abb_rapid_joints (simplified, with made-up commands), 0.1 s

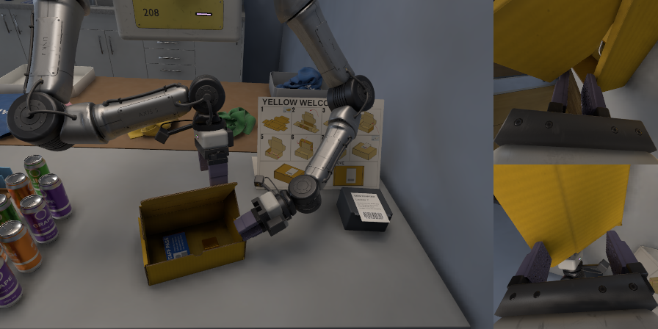R joints 45 10 -82 112 33 -102 -13, 355 65 239, 25 5 -97, -94 -22 -26, 81. L joints 17 41 -57 88 120 -33 -5, 407 133 101, 19 -89 -42, -9 41 -91, 21. Torso joints 547. Base. Camera 907 42 664, -80 14 -59, 14 99 6
T_ROB_R: MoveAbsJ [45.3,9.6,-81.6,112.4,33.1,-102.1,-12.6], v10, fine, tool0;
T_ROB_R: g_MoveTo 81.0;
T_ROB_L: MoveAbsJ [16.8,41.3,-56.9,88.0,119.8,-33.2,-5.0], v10, fine, tool0;
T_ROB_L: g_MoveTo 21.3;
Set_torso [546.6];
Set_base [0.0,0.0,0.0];

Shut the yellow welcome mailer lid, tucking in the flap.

T_ROB_R: MoveAbsJ [45.3,9.7,-81.7,108.1,32.7,-98.1,-15.0], v200, fine, tool0;
T_ROB_L: MoveAbsJ [16.8,41.4,-57.0,88.0,119.6,-33.0,-4.8], v20, fine, tool0;
T_ROB_L: g_MoveTo 22.0;
Set_base [0.0,0.1,0.0];
